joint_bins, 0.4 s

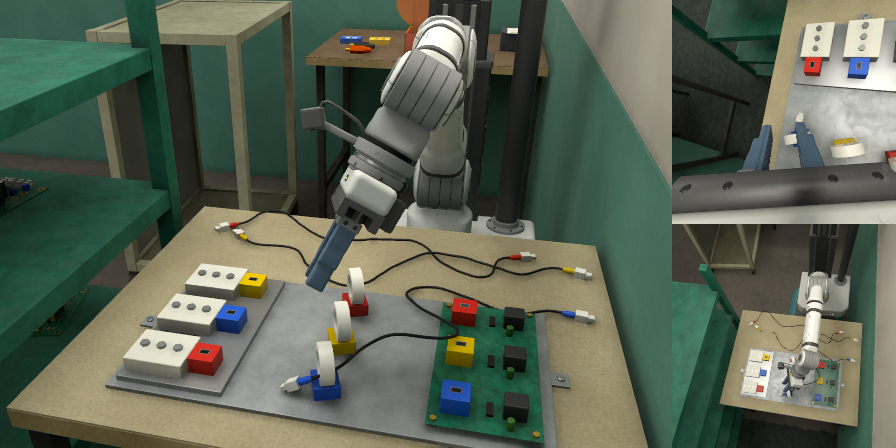R joints -1 33 56 -27 68 -96, 766 -86 158, 39 -41 -82, -92 -27 -30, 27. Torso joints 194. Base. Camera 1337 72 519, -87 -21 -45, -23 97 0

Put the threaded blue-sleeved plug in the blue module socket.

147 138 130 181 122 128 62 128 128 128 128
